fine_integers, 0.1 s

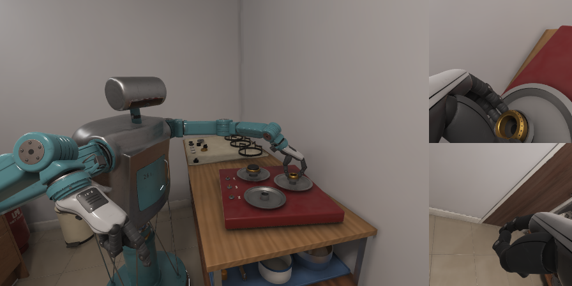R 403 -440 233, 0 0 -100, 99 -17 0, 0, tips 32 78 95, 29 110 121, 5 40 64. L 739 247 112, 0 0 -100, -98 -19 0, 37, tips 15 -19 125, 21 -72 126, 4 -70 125. Base. Camera 685 -654 529, -32 90 -29, 94 32 -5
40266,-44016,23298,23959,20276,24,0,3240,7782,9478,2937,11044,12084,531,3990,6399,73908,24662,11164,24215,-20005,-21,3722,1534,-1897,12461,2110,-7210,12553,444,-7029,12532,0,0,0

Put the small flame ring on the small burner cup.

40265,-44016,23293,23958,20278,25,0,3231,7777,9475,2929,11030,12089,528,3992,6389,73840,24616,11122,24207,-20011,-21,2277,1664,-3106,12258,2082,-6431,12399,424,-6640,12421,-3,2,0
